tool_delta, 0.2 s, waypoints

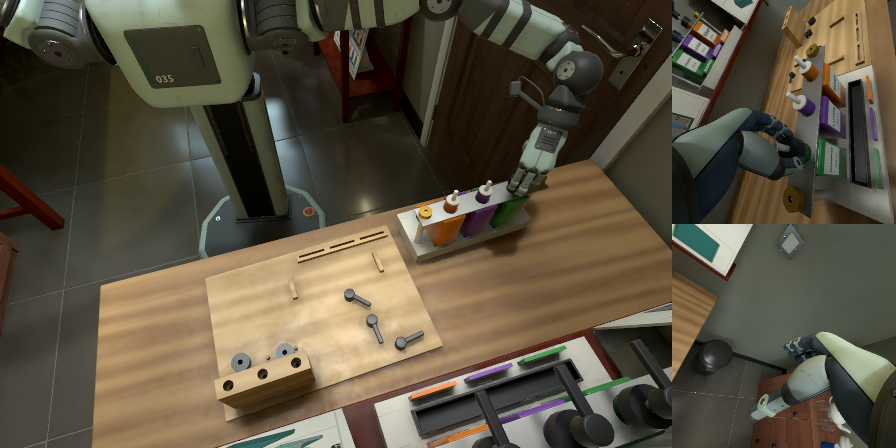R -628 296 294, 1 100 -1, -22 -1 -98, 81, tips 13 -10 103, 18 89 104, 3 90 105, -11 90 102. L 335 590 469, 1 100 1, 43 -1 90, 28, tips 14 -18 104, 20 -59 105, 5 -59 105, -8 -34 50. Base. Camera 1536, -3 84 54, 100 3 0

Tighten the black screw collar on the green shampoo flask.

R500501501500500500500 L498501500500500531501t501500500i500499500m500499500r500500501 B500500500
